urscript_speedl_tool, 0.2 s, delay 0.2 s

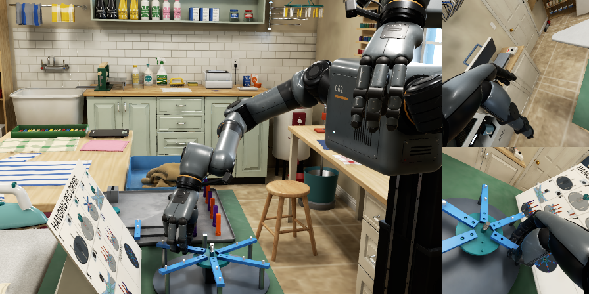R -79 527 1103, 1 100 -1, -39 0 -92, 11, tips 16 32 123, 25 59 125, 6 60 124, -14 43 56. L 229 126 719, 1 100 0, 47 0 88, 96, tips 17 13 122, 29 -106 123, 6 -107 125, -18 -107 121. Base. Camera 605, 0 24 97, 100 -2 0

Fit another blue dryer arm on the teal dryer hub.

speedl(in_tool([0.000, 0.000, 0.002, 0.00, 0.00, 0.00]), a=5) # right
rq_move(255) # right
set_thumb([0.000, 0.000, 0.000]) # right
set_index([0.000, 0.000, 0.000]) # right
set_middle([0.000, 0.000, 0.000]) # right
set_ring([0.000, 0.000, 0.000]) # right
speedl(in_tool([0.000, 0.000, 0.000, 0.00, 0.00, 0.00]), a=5) # left
rq_move(0) # left
set_thumb([0.000, 0.000, 0.000]) # left
set_index([0.000, 0.000, 0.000]) # left
set_middle([0.000, 0.000, 0.000]) # left
set_ring([0.000, 0.000, 0.000]) # left
set_base([0.000, 0.000, 0.00])
